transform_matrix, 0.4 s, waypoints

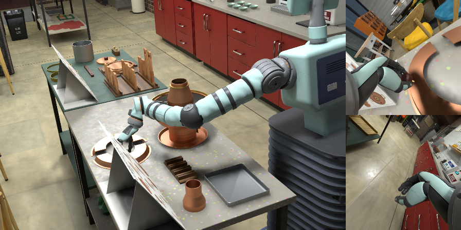R 502 -413 839, 0 0 -100, 96 -29 0, 14, tips 12 26 104, 18 53 106, 4 53 105. L 427 667 807, 0 0 -100, 23 -97 0, 17, tips 13 -25 104, 17 -56 105, 3 -54 104. Base. Camera -976 1246 1687, 78 -45 -44, -53 -85 -7
right matrix: 0.290 0.957 -0.003 0.502 0.957 -0.290 -0.002 -0.413 -0.002 -0.002 -1.000 0.839; gripper: 0.014; thumb: 0.012 0.026 0.104; index: 0.018 0.053 0.106; middle: 0.004 0.053 0.105
left matrix: 0.973 0.231 0.004 0.427 0.231 -0.973 -0.002 0.667 0.004 0.003 -1.000 0.807; gripper: 0.017; thumb: 0.013 -0.025 0.104; index: 0.017 -0.056 0.105; middle: 0.003 -0.054 0.104
base: 0.000 0.000 0.000

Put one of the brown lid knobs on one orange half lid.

right matrix: 0.290 0.957 -0.004 0.502 0.957 -0.290 -0.002 -0.413 -0.003 -0.003 -1.000 0.839; thumb: 0.012 0.027 0.104; index: 0.018 0.053 0.105; middle: 0.004 0.052 0.105
left matrix: 0.950 0.311 0.013 0.427 0.311 -0.950 0.003 0.667 0.014 0.001 -1.000 0.804; gripper: 0.002; thumb: 0.015 -0.049 0.095; index: 0.017 -0.037 0.098; middle: 0.003 -0.048 0.102
